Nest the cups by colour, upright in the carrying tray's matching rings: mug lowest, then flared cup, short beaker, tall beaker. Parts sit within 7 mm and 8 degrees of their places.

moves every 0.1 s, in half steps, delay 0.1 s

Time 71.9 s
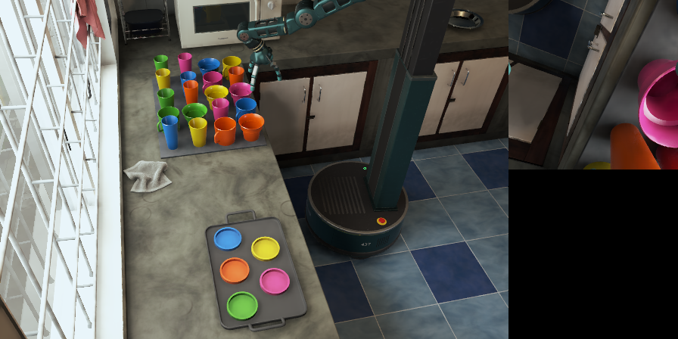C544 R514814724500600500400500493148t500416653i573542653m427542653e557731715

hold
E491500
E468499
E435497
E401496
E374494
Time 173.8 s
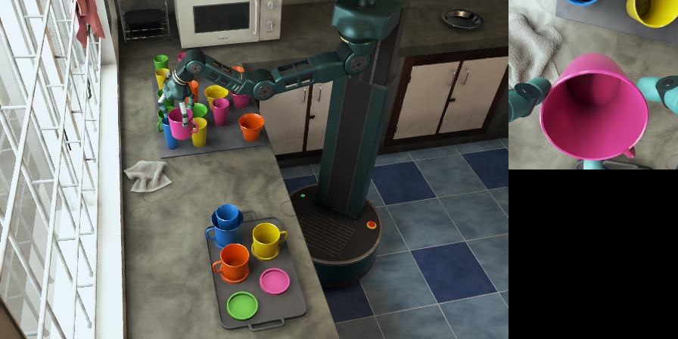C544 R442780606500600500600500494082t500451652i543525652m457525652e514754624

Rm512491498 B500500587
Rm512491498 B500500586
Rm512491498 B500500583
Rm511491498 B500500580
Rm511490498 B500500576
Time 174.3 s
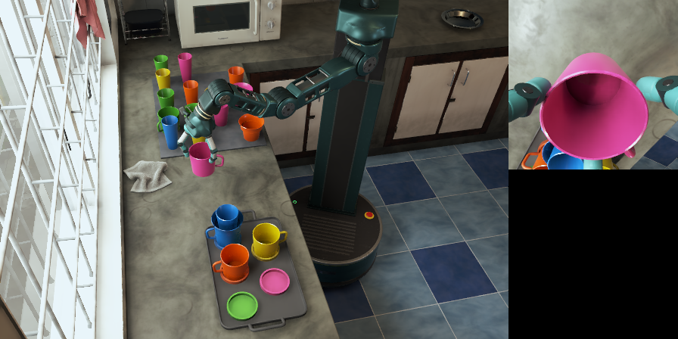C544 R470780555500600501596500528082t500451652i543525652m457525652e534754593

R499498501m511490498 B500500572
Rm511490498 B500500568
Rm511490498 B500500563
Rm511490498 B500500557
Rm511490498 B500500551
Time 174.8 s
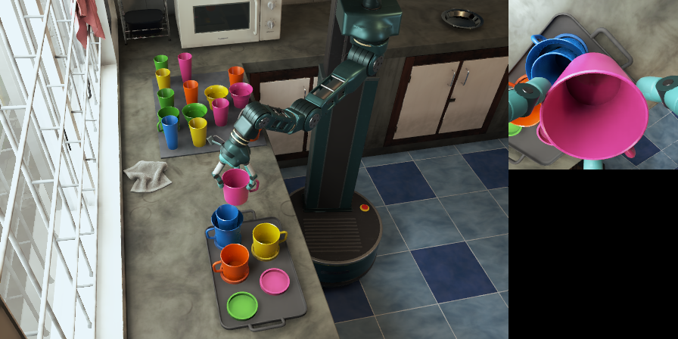C544 R496780528500600500588500548082t500451652i543525652m457525652e548754581

R499500503m511490498 B500500545
Rm511490498 B500500539
Rm511490498 B500500532
Rm511490498 B500500525
R498500501m511490498 B500500518
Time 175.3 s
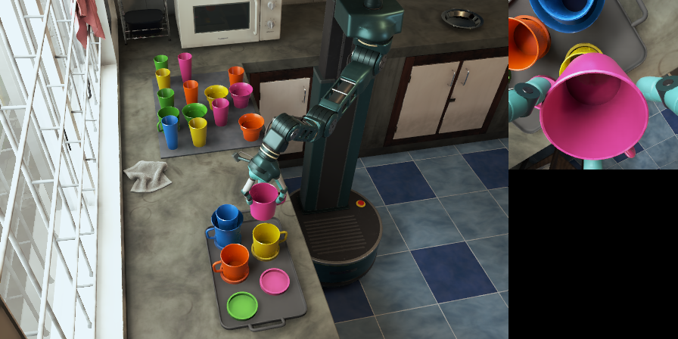C544 R517780513500600500580500561082t500451652i543525652m457525652e563754572

Rm511490498 B500500511
R496498501m511490498 B501500505
R498498501m511490498 B510500501
Rm511490498 B525500500
Ri489493498m511490498 B541500500
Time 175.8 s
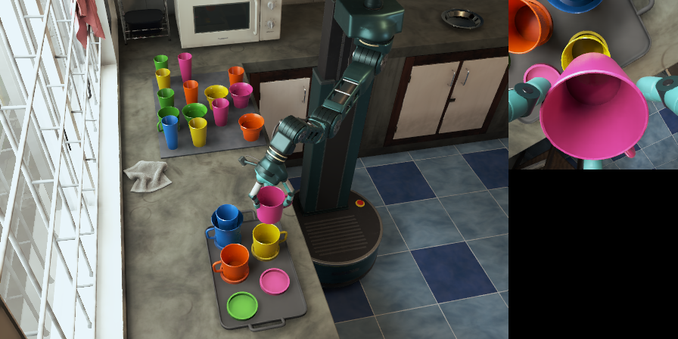C544 R520779509500600500578500562082t500451652i543525652m457525652e566754567

Rm511490498 B552500501
Rm511490498 B558500501
Rm511490498 B557500501
Rm511490498 B551500501
Rm511490498 B538500501
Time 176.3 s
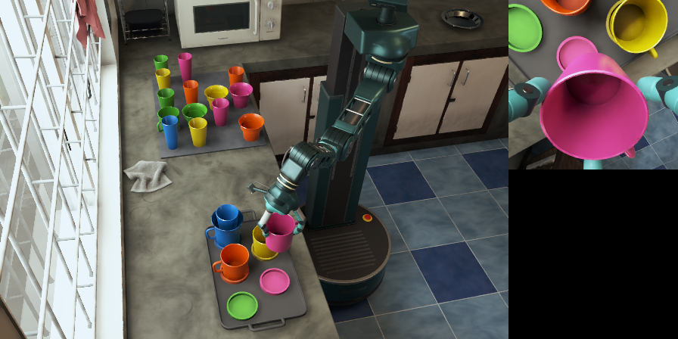C544 R528780480500600501578500563082t500451652i543525652m457525652e572754540

Rm511490498 B523500501
Rm511490498
Rm511490498
Rm511490498
Rm511490498
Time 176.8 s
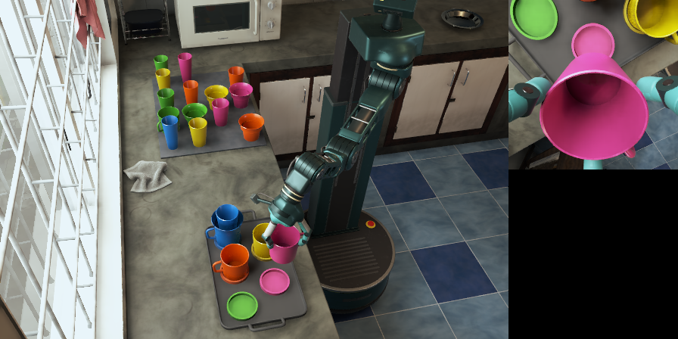C544 R529780475500600500578500563082t500451652i543525652m457525652e574754535

Rm511490498
Rm511489498
Rm511489498
Ri489493498m511489498
Rm511489498
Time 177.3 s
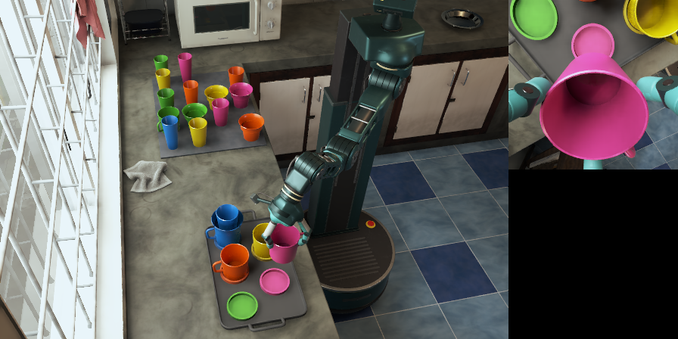C544 R529780475500600500578500563082t500451652i543525652m457525652e574754535

Rm511489498
R499502498i489493498m511489498
R493512503500502500500i489493498m511489498
R481526507i489493498m511489498
R478554509500504500500i489493498m511489498
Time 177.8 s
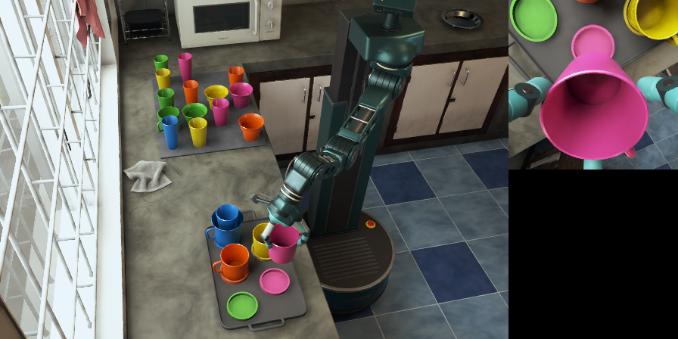C544 R528782475500600500578500562082t500451652i543525652m457525652e574754535

R481580507i489493498m511489498
R491600504i489493498m511489498
R498604501i489493498m511489498
R500594500500500500500i489493498m511489498
R500576500i489493498m511489498
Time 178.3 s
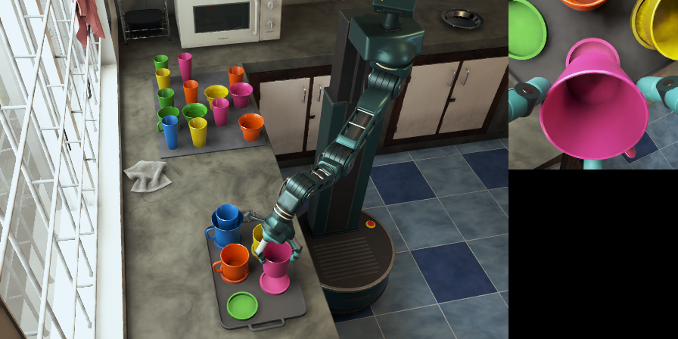C544 R525806476500600501579499561082t500451652i543525652m457525652e574767539

R500552500i490493499m511489498
R500534500m511489498
R502516499t500509499m511489498
Rm511489498
Rm511489498
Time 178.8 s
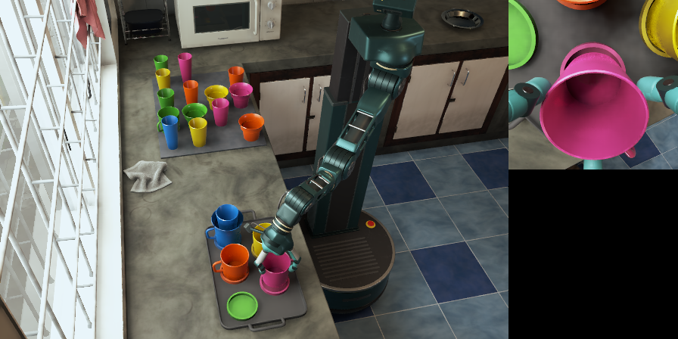C544 R525814476500600501579499561082t500451652i543525652m457525652e575770540

Rm511489498
Rm511489498
R500508500m511489498
R500518500m511489498
R501528502m511489498
R500530500m511489498
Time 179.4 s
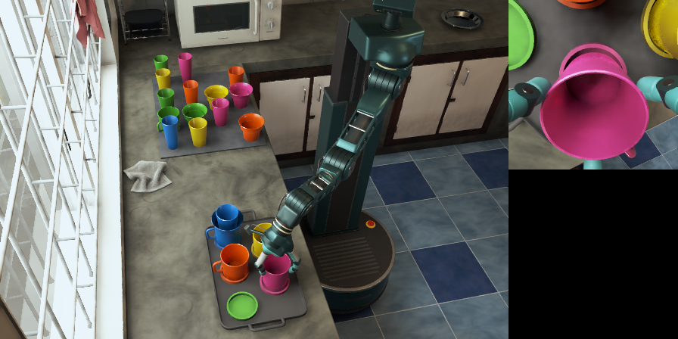C544 R525817476500600501579500561082t500451652i543525652m457525652e575771541

R500526500m511489498
R500516500m511489498
Rm511489498
Rm511489498
Rm511489498
Rm511489498
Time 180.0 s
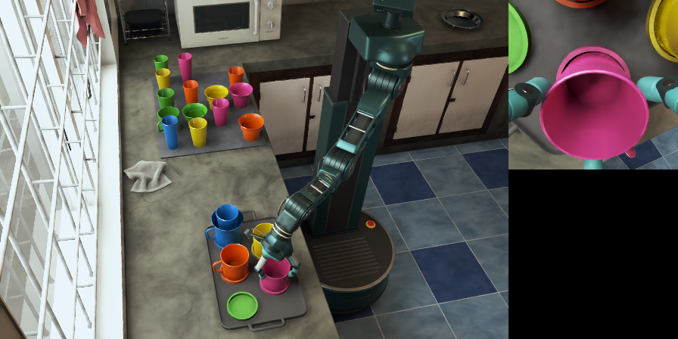C544 R525821476500600500579500561085t500450652i544525652m456526653e575772541

Rt500507499i492495499m509491499
Rt500503500i497498500m503497500
Rt500499500i501500500m499500500
R500498500t500499500
R500496500t500498500i502501500m499501500
R500490500t500498500i502501500m498501500
R500482500t500494500i505503500m496503500
R500464500t500493500i505503500m494503500
R498446501500502500500t500498500i501501500m499501500
R485424499497502503500t500495500i504502500m496503500
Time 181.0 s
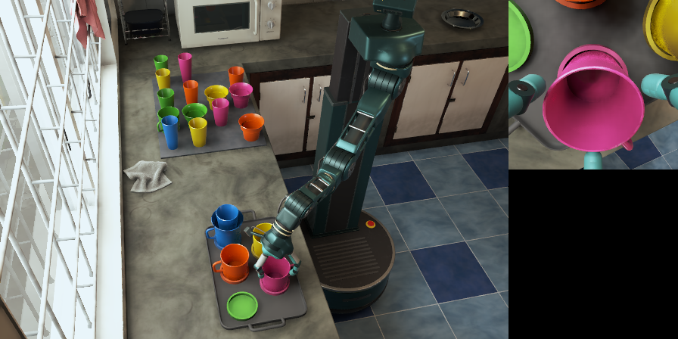C544 R525818476500600501579500561095t500445652i548528652m452528653e575771541

R467414498494502507500
R448420498491504510500
R438436500490506512500i502501500
R447462501492506512500
R466482500493502509500
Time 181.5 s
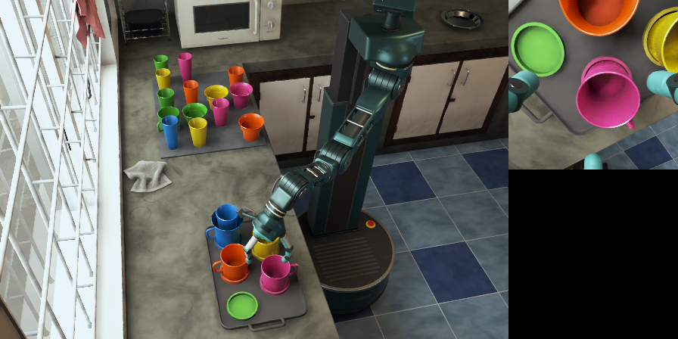C544 R514797476492600494581510558104t500440652i552530652m448530653e570761540

R483496500
R496500500499500503500
hold
hold
R500500500
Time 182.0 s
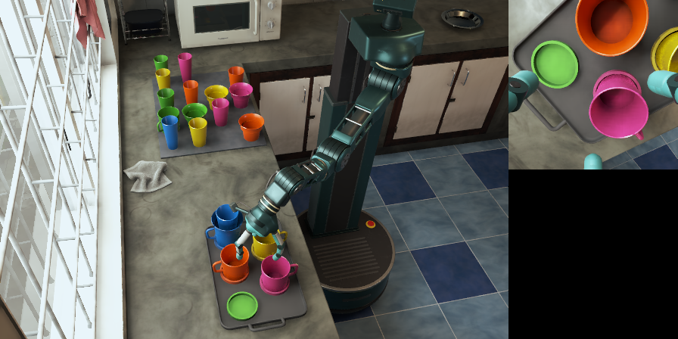C544 R511796476489599492581513557104t500440652i552530652m448530653e569762541

hold
B498500500
B491500500
B481500499
B469500499
B459500498
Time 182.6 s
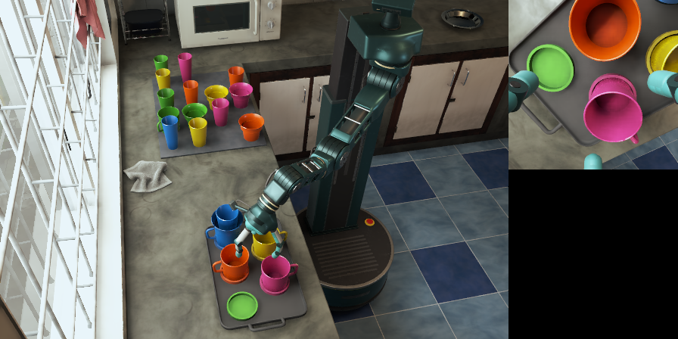C544 R509797481489599492581513557104t500440652i552530652m448530653e567761547

B449500498
B442500497
B436500497
B432500497
B429500497
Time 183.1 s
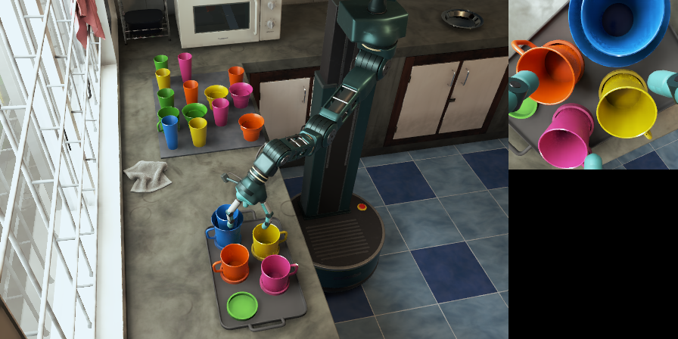C544 R501796512489599492582513556104t500440652i552530652m448530653e560762577

B429500497
B431500497
B434500498
B439500498
B446500498
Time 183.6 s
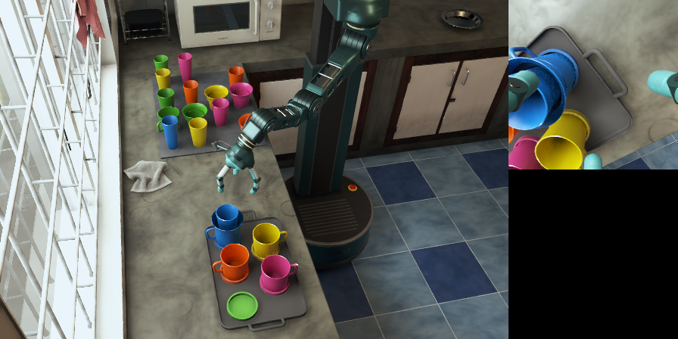C544 R492796548489599492582513555104t500440652i552530652m448530653e551762611

B454500498
B464500499
B475500499
B486500499
B495500498
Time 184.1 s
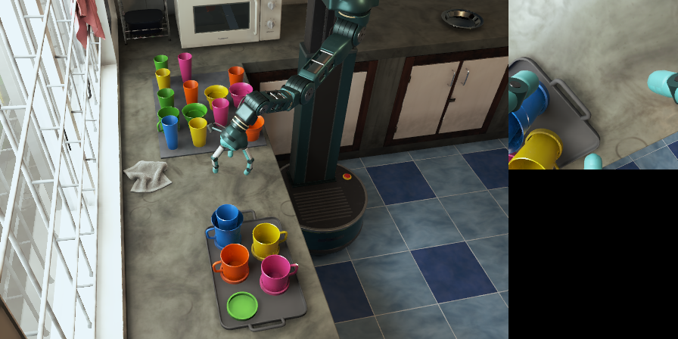C544 R487796565489599492582514555104t500440652i552530652m448530653e547762628

B500500491
B501500478
R498500501 B500500464
R495498504 B500500452
B500500442
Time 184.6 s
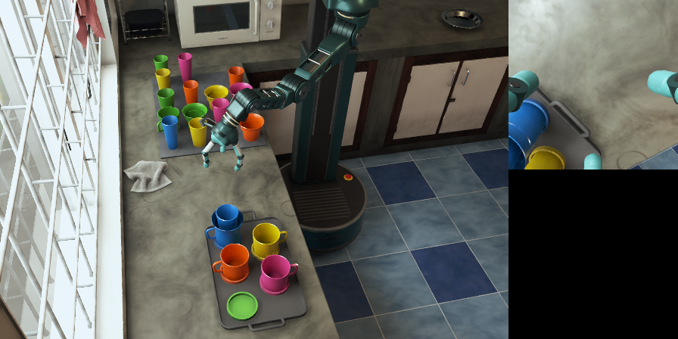C544 R474796575488599493587513547104t500440652i552530652m448530653e540761633

R497500504 B500500433
B499500427
R500500500500502500500 B500500422
B500500419
R500498503 B500500419
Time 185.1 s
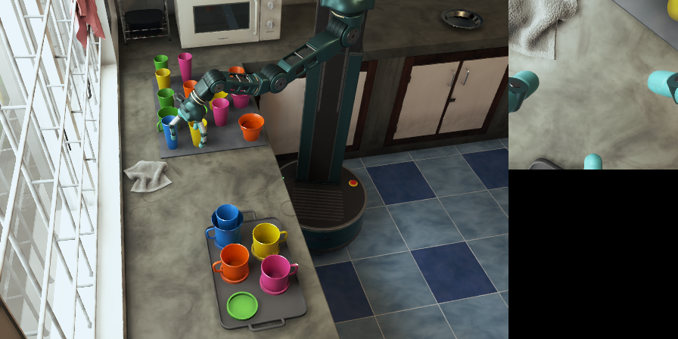C544 R442796611487599497597513522104t500440652i552530652m448530653e521761650

B500500421
B500500424
R501500498 B500500430
B500500438
B500500448
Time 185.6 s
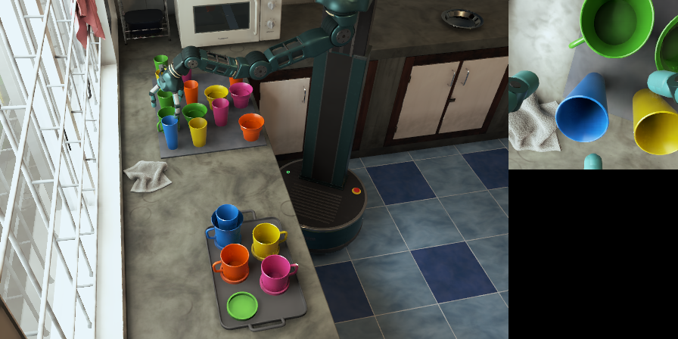C544 R421796654487599500599513496104t500440652i552530652m448530653e507761671

R502498497 B500500459
B500500472
R502500496 B500500485
R501500494500498500500
hold
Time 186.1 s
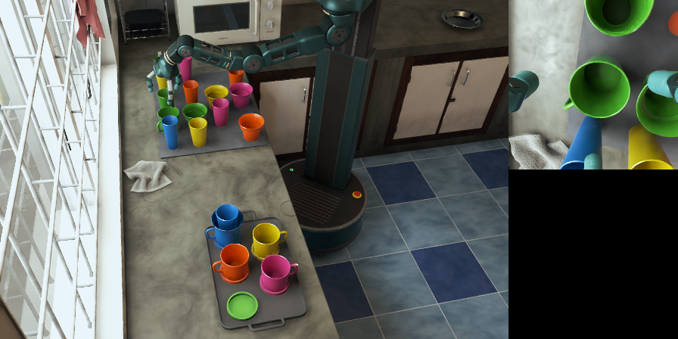C544 R417796670487599501598513488104t500440652i552530652m448530653e504761679

hold
hold
hold
R505512491
R506530483502498501500
R506556483
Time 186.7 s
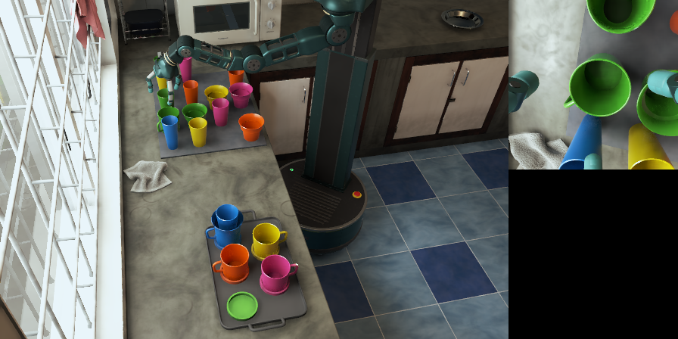C544 R417798668487599501598513488104t500440652i552530652m448530653e505763678

R503572490
R503578495
R501572498
R500558500
R500546500t500504500i498499500m502499500
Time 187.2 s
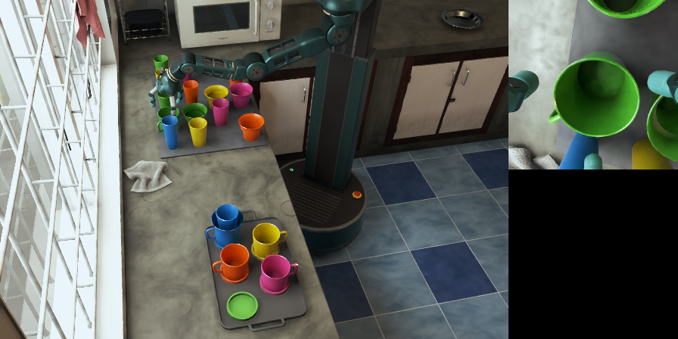C544 R418815666487599502598514489104t500440652i552530652m448530653e507770677

R500530500t500509500i493496500m507496500
R500520500t500512500i490494500m510494500
Ri490494500m510494500
Rt500506500i491495500m509495500
Rt500500499i498499500m502499500
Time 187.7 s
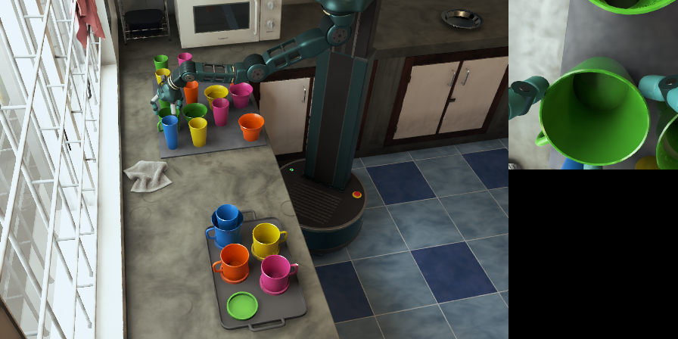C544 R418821666486599502598514489084t500450653i544525653m456525653e508771677

Rt500504499i494497499m506497499
Rt500508499i489494498m511494498
Rt500510499i487493498m512493498
R500498500m512493498
R500490500
R500476500
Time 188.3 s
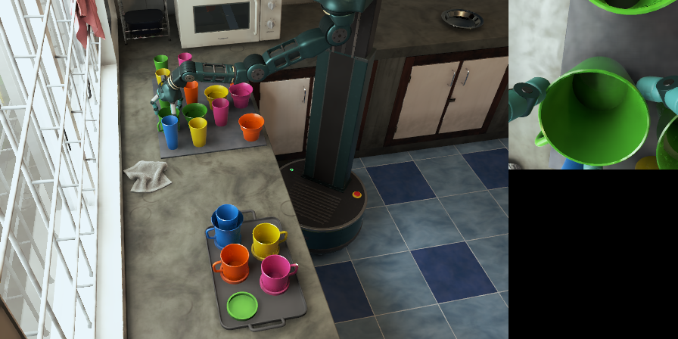C544 R418821666486599502598514489083t500451652i543525652m457525652e508771677

R500452500
R502430501
R503404508500502500500
R505388521500508500500
R506380548500520500500
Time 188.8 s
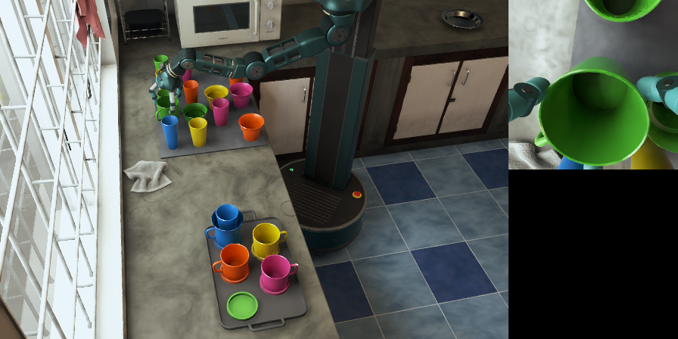C544 R418801668486599502598514487083t500451652i543525652m457525652e506766678

R514386577500534500500
R523408604498548499500
R530436621499558497500
R537468632501564498500
R542488637501568498500
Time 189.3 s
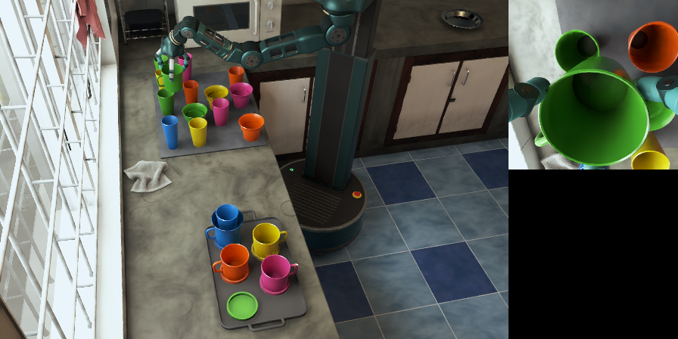C544 R424781694488599507584514448083t500451652i543525652m457525652e502760686

R546502637501572498500
R547502635501574498500
R550502634501578498500
R550502630501580498500
R547500614501574498500
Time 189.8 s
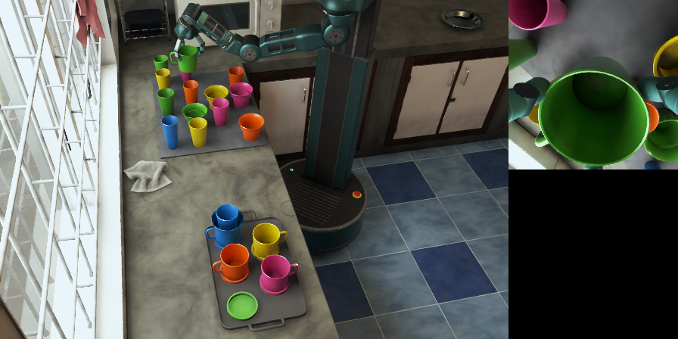C544 R437781729495599512533513406083t500451652i543525652m457525652e502760701

R540500593503562499500
R530500565503544499500
R519500537501528498500
R508500515501514498500i489492498m511492498
Ri489492498m511492498
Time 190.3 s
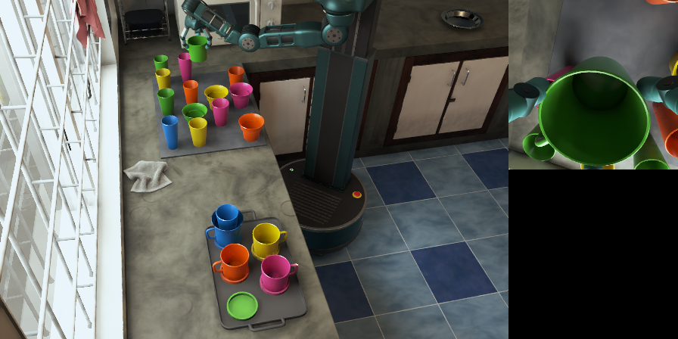C544 R444781744501599513497513401083t500451652i543525652m457525652e502755709

R500500500i489492498m511492498
Ri489492498m511492498
Ri489492498m511492498
Ri489492498m511492498 B500500506
Ri489492498m511492498 B500500517
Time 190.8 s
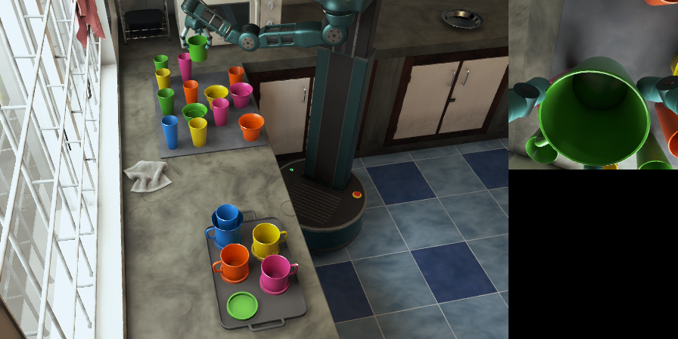C544 R444781744501599514498514401082t500451652i543525652m457525652e502755708

Ri489492498m511492498 B500500531
R500498496i489492498m511492498 B500500544
Ri489492498m511492498 B500500555
R500498496i489492498m511492498 B500500564
Ri489491498m511492498 B500500571
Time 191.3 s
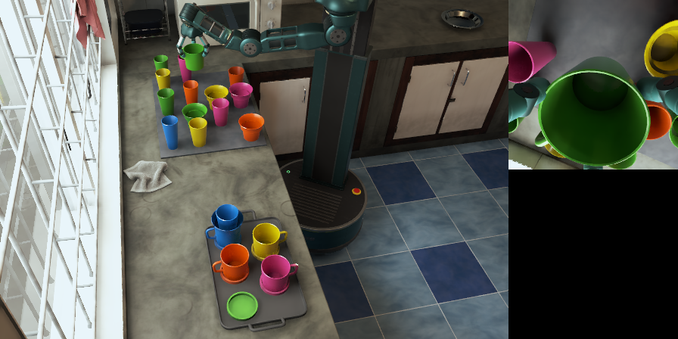C544 R441781719498599514514514402082t500451652i543525652m457525652e503755693

R501500498500498500500i489491498m511492498 B500500577
Ri489491498m511492498 B500500580
R501500499i489491498m511492498 B500500581
Ri489491498m511492498 B500500580
Ri489491498m511492498 B500500577
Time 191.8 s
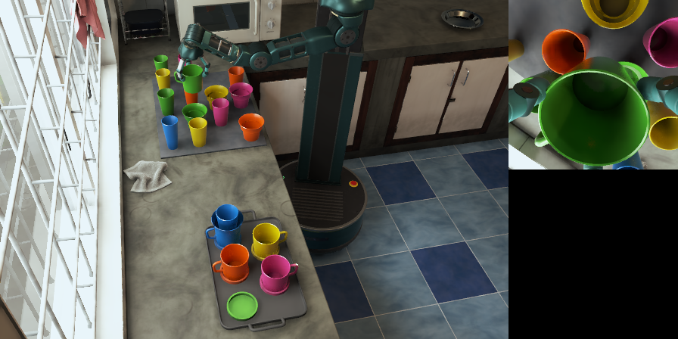C544 R445781675495599513542514410082t500451652i543525652m457525652e512755669

Ri489491498m511492498 B500500571
Ri489491498m511491498 B500500563
Ri489491498m510491498 B500500554
R499498503i489491498m510491498 B500500543
Ri490491498m510491498 B500500531
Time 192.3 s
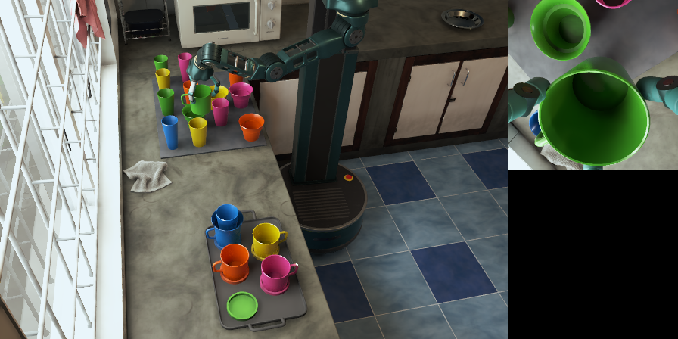C544 R456781644492599511560514421082t500451652i543525652m457525652e524755652

Ri490491498m510491498 B500500518
R499500503i490491498m510491498
Ri490491498m510491498
R499500503i490491498m510491498
R501500502500502500500i490491498m510491498
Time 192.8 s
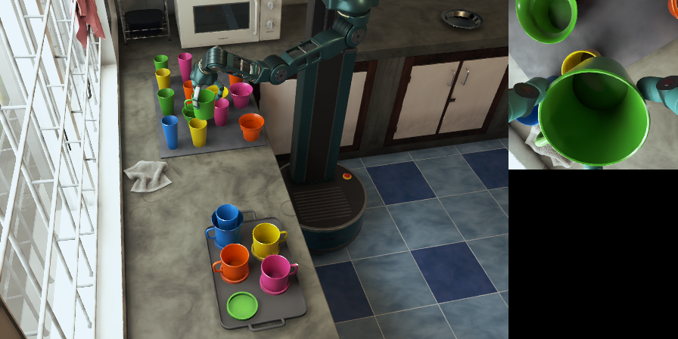C544 R458781640492599511562514423082t500451652i543525652m457525652e526755650

Ri490491498m510491498
R500498500i490491498m510491498
Ri490491498m510491498
Ri490491498m510491498
Ri490491498m510491498
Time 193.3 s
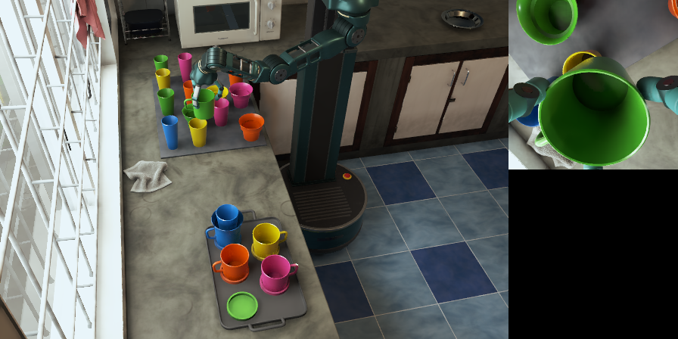C544 R458781640492599511562514422082t500451652i543525652m457525652e525755650

Ri490491498m510491498
Ri490491498m510491498
Ri490491498m510491498 B502500500
Ri490491498m510491498 B507500500
Ri490490498m510491498 B514500500
Ri490490498m510491498 B521500500
Ri490490498m510491498 B527500501
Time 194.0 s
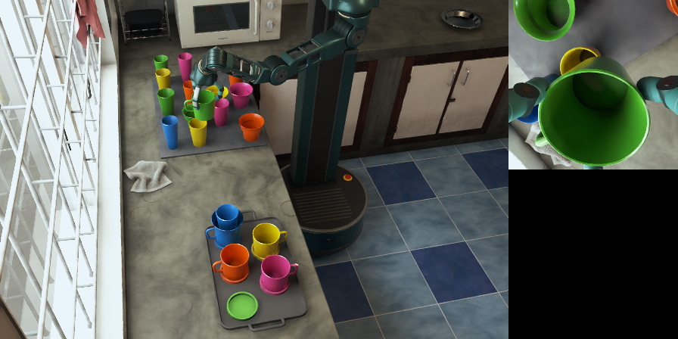C544 R459781636492599511562514422082t500451652i543525652m457525652e526755646

Ri490490498m510491498 B533500501
Ri490490498m510491498 B538500501
Ri490490498m510491498 B544500500
Ri490490498m510491498 B549500500
Ri490490498m510491498 B555500501
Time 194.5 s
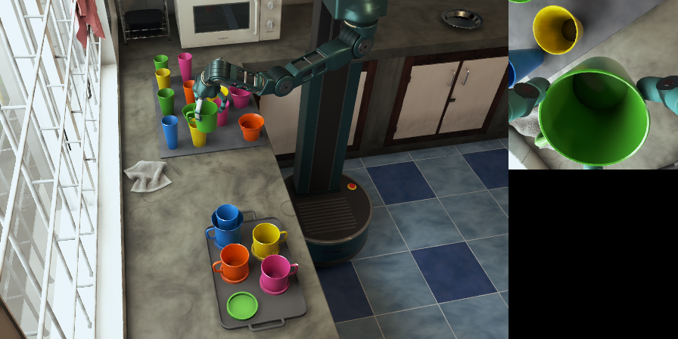C544 R463781618492599511562514423082t500451652i543525652m457525652e530755631

Ri490490498m510491498 B559500501
Ri490490498m510491498 B563500501
Ri490490498m510491498 B566500501
Ri490490498m509491498 B570500501
Ri490490498m509491498 B572500501
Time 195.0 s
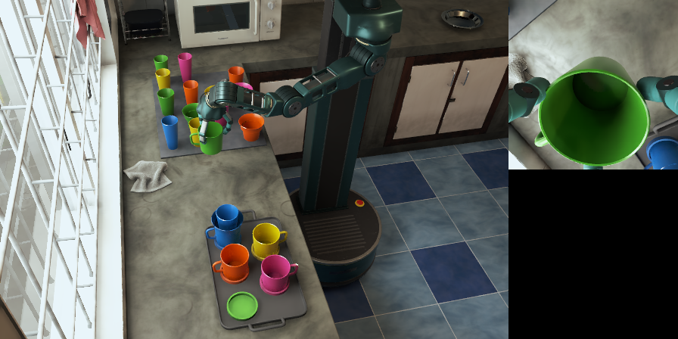C544 R470781583492599511562514423082t500451652i543525652m457525652e537755593

Ri490490498m509491498 B574500501
Ri490490498m509491498 B576500501
Ri490490498m509491498 B577500501
Ri491490499m509491499 B578500501
Ri491490499m509491499 B578500501
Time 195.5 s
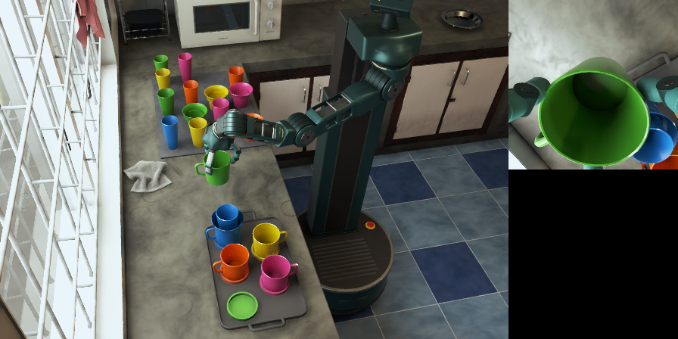C544 R479781544492599511562514423083t500451652i543525652m457525652e546755554

Ri491490499m509491499 B577500501
Ri490490498m509491498 B575500501
Ri490490498m509491498 B574500501
Rt500510499i490490498m509491498 B573500501
Ri491490498m509491499 B569500501
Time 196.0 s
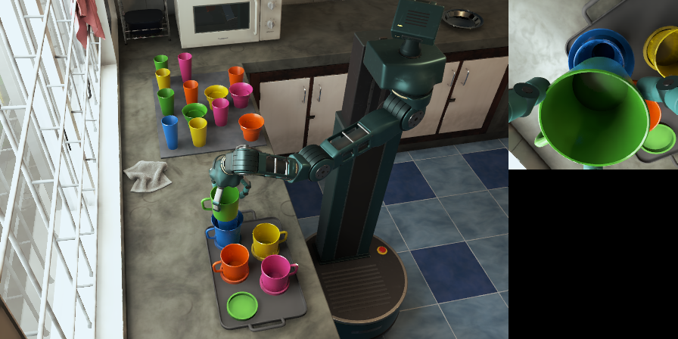C544 R486781509492599511562514423083t500451652i543525652m457525652e553755524

Ri491490498m509491499 B566500501
Ri491490498m509491499 B562500501
Ri491490499m509491499 B558500500
Ri491490499m509491499 B554500500
Ri491490498m509491498 B549500500
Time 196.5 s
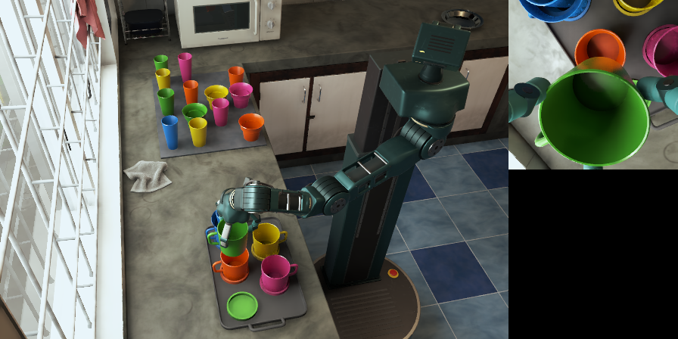C544 R494781474492599511563514423083t500451652i543525652m457525652e561755485

Ri490490498m509491498 B544500501
Ri490490498m509491498 B538500501
Rt500509499i491490498m509491499 B532500501
Ri491490498m509491499 B526500500
Ri491490498m509491499 B520500500
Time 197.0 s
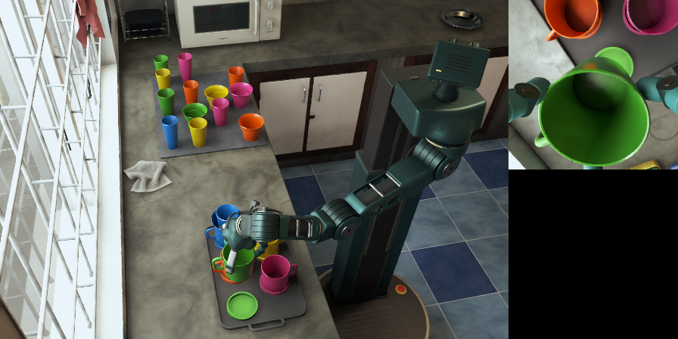C544 R498781455492599511563514423083t500451652i543525652m457525652e565755467

Ri491490499m509490499 B514500500
Ri491490499m509490499
Ri491490499m509490499
Ri490490498m509491498
Ri490490498m509491498
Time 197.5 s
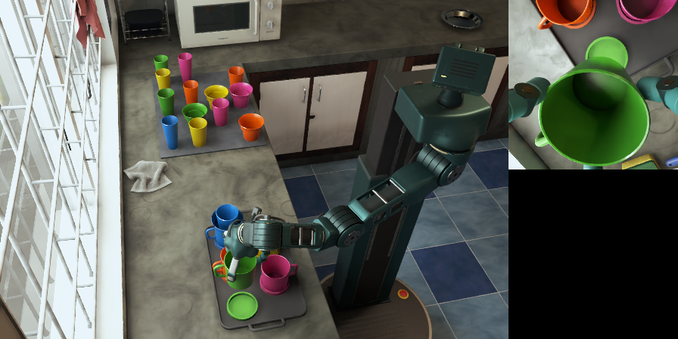C544 R499781452492599511563514423083t500451652i543525652m457525652e566755463

Ri491490498m509491498
Ri491490498m509491498
Ri491490498m509491499
Ri491490498m509491499
Ri491490499m509491499
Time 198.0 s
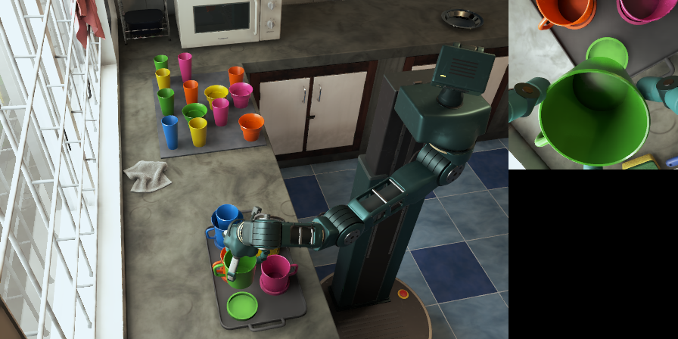C544 R499781452492599511563514423083t500451652i543525652m457525652e566755463

Rt500510499i491490499m509490499
Ri491490499m509490499
R503502501i491490498m509490498
R507514506t500509499i491490498m509490498
R510532509i491490498m509490498
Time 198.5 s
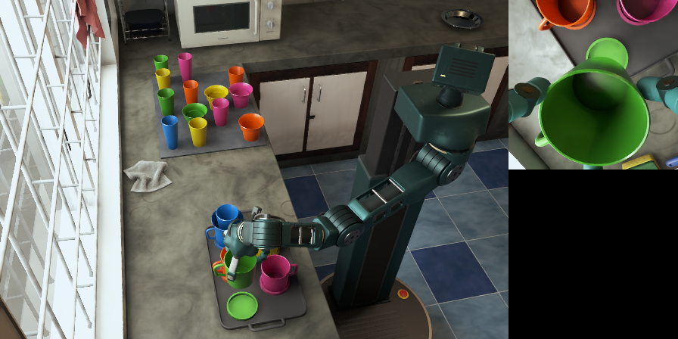C544 R500782453492599511563514423082t500451652i543525652m457525652e566756464

R509560507i491490498m509491498
R503584503i491490499m509491499
R500600500i491490499m509491499
R500602500i491490499m509490499
R502592499t500510499i491490498m509490499
